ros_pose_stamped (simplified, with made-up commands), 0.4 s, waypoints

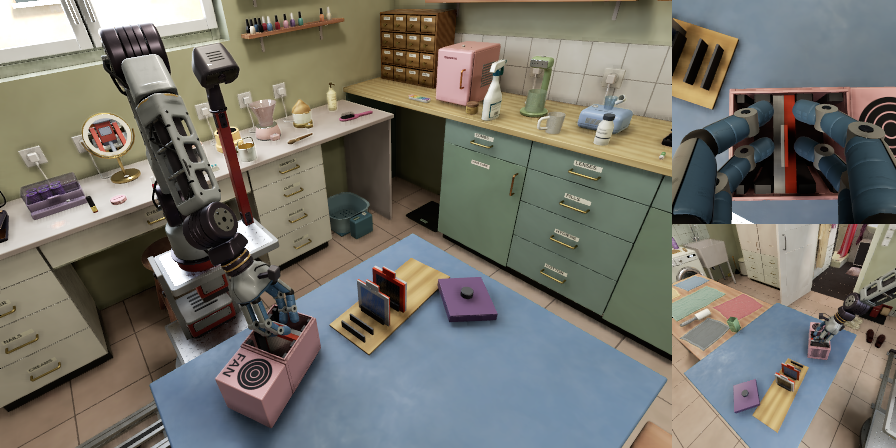R 759 20 126, 42 22 -88, 46 -89 0, 15, tips 18 -16 147, 18 15 147, -18 17 147, -18 -17 147. Base. Camera 1288 -168 725, -70 46 -56, 59 80 -9
pose: {position: {x: 0.7591, y: 0.0202, z: 0.1261}, orientation: {x: -0.941, y: -0.231, z: -0.240, w: 0.057}}
gripper: {position: 0.0152}
thumb: {thumb_x: 0.0184, thumb_y: -0.0158, thumb_z: 0.1468}
index: {index_x: 0.0184, index_y: 0.0153, index_z: 0.1467}
middle: {middle_x: -0.0184, middle_y: 0.0167, middle_z: 0.1466}
ring: {ring_x: -0.0184, ring_y: -0.0172, ring_z: 0.1468}
base: {forward: 0.0000, left: 0.0000, turn_left: 0.000}

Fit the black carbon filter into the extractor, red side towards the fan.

pose: {position: {x: 0.7594, y: 0.0203, z: 0.1392}, orientation: {x: -0.941, y: -0.231, z: -0.240, w: 0.057}}
gripper: {position: 0.0184}
thumb: {thumb_x: 0.0184, thumb_y: -0.0174, thumb_z: 0.1469}
index: {index_x: 0.0184, index_y: 0.0175, index_z: 0.1467}
middle: {middle_x: -0.0184, middle_y: 0.0174, middle_z: 0.1465}
ring: {ring_x: -0.0184, ring_y: -0.0179, ring_z: 0.1468}
base: {forward: 0.0000, left: -0.0001, turn_left: 0.000}
